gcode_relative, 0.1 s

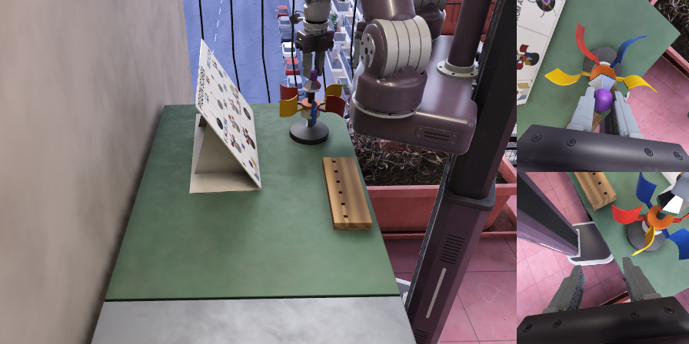R 183 -291 204, -5 53 -85, 100 9 0, 58. L 315 -172 212, 0 0 -100, -66 -75 0, 27. Base. Camera -23 1008 781, 32 -73 -61, -92 -39 -1

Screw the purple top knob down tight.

T2 G91 G1 X0.0 Y0.0 Z0.0 A0.2 B-0.1 C0.1 S41.9
